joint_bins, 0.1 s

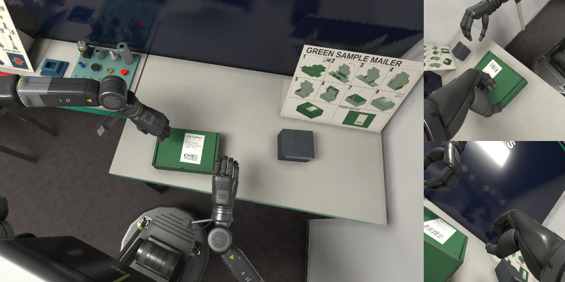R joints 13 57 -52 131 -53 -43 90, 427 -149 963, 79 21 -58, 52 26 81, 36, tips 15 21 124, 21 72 125, 4 72 125, -13 73 121, -28 75 109. L joints 99 41 -107 102 -71 54 146, 431 114 962, -1 18 -98, -6 98 18, 36, tips 15 -21 124, 21 -73 125, 4 -73 125, -12 -73 122, -27 -75 109. Torso joints 325. Base. Camera 249 -191 1715, 31 14 -94, 41 -91 0

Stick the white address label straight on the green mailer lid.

128 128 128 128 128 128 128 97 128 128 128 128 128 128 128 128 128 128 128 128 128 128 128 124 117 128 117 126 124 133 97 128 128 128 128 128 128 128 128 128 128 128 128 128 128 128 128 128 128 128
